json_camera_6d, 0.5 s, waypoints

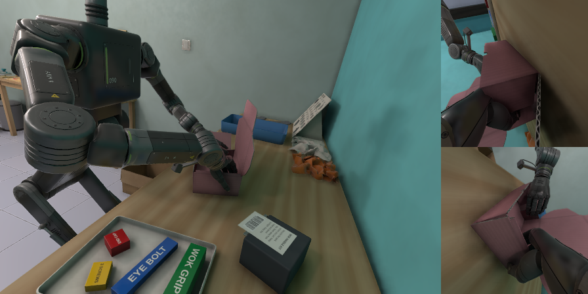R 20 130 730, 40 83 38, -6 -39 92, 25, tips 14 30 123, 21 72 125, 4 69 126, -13 66 121, -28 68 109. L 9 40 918, 83 52 20, 1 -37 93, 0, tips 14 -40 123, 21 -54 125, 3 -52 126, -12 -51 122, -27 -50 109. Base. Camera 423, 12 -92 -37
{"right": {"position": [0.020, 0.130, 0.730], "rotation": [-0.914, 0.391, 0.106, -0.061, -0.392, 0.918], "gripper": 0.025, "thumb": [0.014, 0.030, 0.123], "index": [0.021, 0.072, 0.125], "middle": [0.004, 0.069, 0.126], "ring": [-0.013, 0.066, 0.121], "little": [-0.028, 0.068, 0.109]}, "left": {"position": [0.009, 0.040, 0.918], "rotation": [-0.560, 0.768, 0.312, 0.009, -0.371, 0.929], "gripper": 0.000, "thumb": [0.014, -0.040, 0.123], "index": [0.021, -0.054, 0.125], "middle": [0.003, -0.052, 0.126], "ring": [-0.012, -0.051, 0.122], "little": [-0.027, -0.050, 0.109]}, "base": [0.000, 0.000, 0.000]}

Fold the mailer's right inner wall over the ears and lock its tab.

{"right": {"position": [0.019, 0.139, 0.730], "rotation": [-0.794, 0.578, 0.191, -0.104, -0.438, 0.893], "gripper": 0.006, "thumb": [0.016, 0.041, 0.120], "index": [0.020, 0.062, 0.123], "middle": [0.004, 0.058, 0.122], "ring": [-0.013, 0.064, 0.121], "little": [-0.028, 0.067, 0.109]}, "left": {"position": [0.009, 0.049, 0.923], "rotation": [-0.527, 0.786, 0.324, 0.007, -0.377, 0.926], "gripper": 0.000, "thumb": [0.017, -0.056, 0.117], "index": [0.020, -0.044, 0.121], "middle": [0.004, -0.046, 0.123], "ring": [-0.012, -0.048, 0.120], "little": [-0.028, -0.051, 0.109]}, "base": [0.000, 0.000, 0.000]}
